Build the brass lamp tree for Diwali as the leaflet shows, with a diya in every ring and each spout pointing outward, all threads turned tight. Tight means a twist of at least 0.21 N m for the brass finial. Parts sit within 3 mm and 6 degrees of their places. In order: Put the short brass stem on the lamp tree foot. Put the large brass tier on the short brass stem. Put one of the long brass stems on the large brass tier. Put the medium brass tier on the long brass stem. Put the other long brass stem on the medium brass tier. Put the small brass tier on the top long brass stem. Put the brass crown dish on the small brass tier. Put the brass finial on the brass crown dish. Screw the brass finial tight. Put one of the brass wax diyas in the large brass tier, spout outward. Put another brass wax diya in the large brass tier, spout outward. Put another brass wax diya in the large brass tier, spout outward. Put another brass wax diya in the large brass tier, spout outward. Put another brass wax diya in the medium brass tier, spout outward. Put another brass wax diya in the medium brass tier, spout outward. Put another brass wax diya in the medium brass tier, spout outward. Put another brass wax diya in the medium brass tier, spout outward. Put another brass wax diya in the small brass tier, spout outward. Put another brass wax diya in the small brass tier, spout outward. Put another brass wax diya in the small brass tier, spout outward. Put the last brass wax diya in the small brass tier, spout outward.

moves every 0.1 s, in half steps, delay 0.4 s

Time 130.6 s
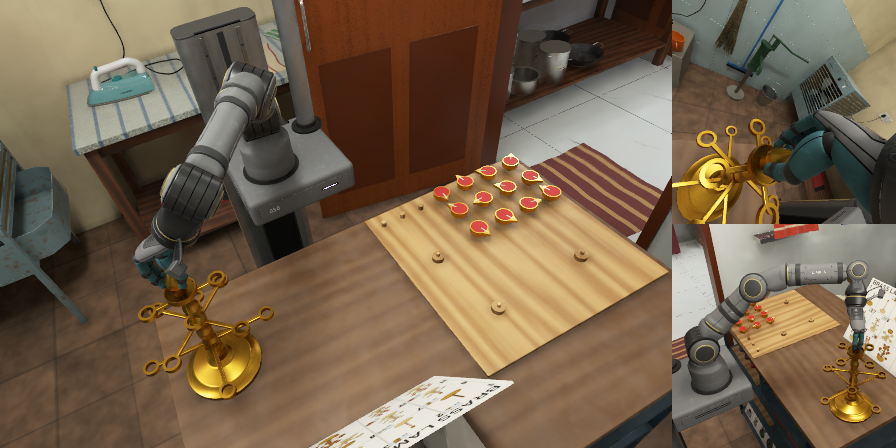C545 R415639355500600499403500525022t514518605i518552605m503553605e447600429

R508500502502344501500
R509500500500346500500t499500500i500504500m500503500
R506500501500348500500t499502500m500503500
R504498500497350501500t499503500i500503500e427484535
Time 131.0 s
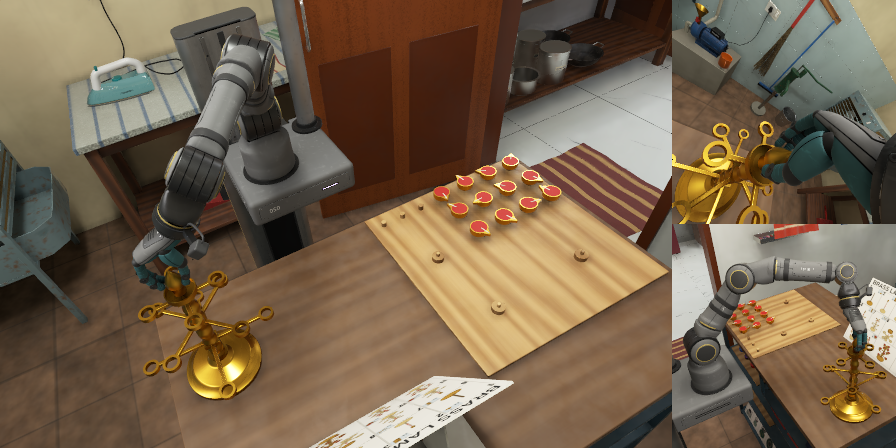C545 R414639355500600499400500490027t515516605i518555605m503556605e448589441

R502496501497352501500
R500494500496350500500
R501492498496348500500
R504494498495344497500t500504500i500496500m501496500e423542433
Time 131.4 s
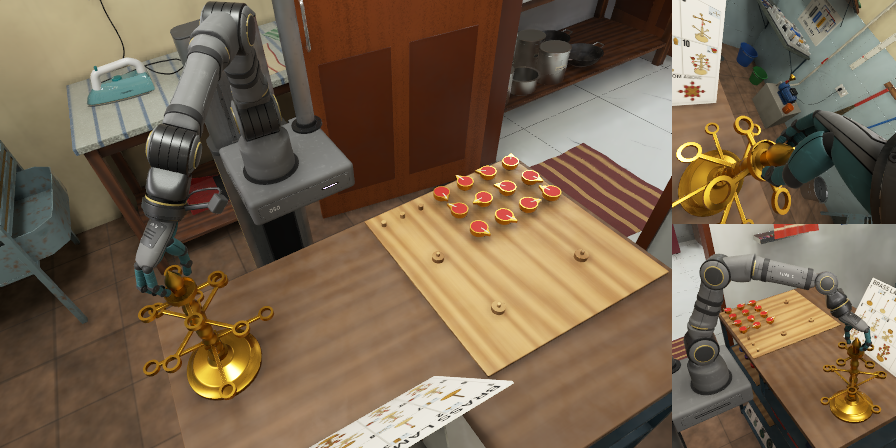C545 R416639355501600501439502421033t514514604i518559605m503560605e438581455

R504494498496342495500
R500496500496366495500t500504500m500496500
R499496502498410496500t499503500i500496500m500496500
R499498502t499498500i500496500m500496500
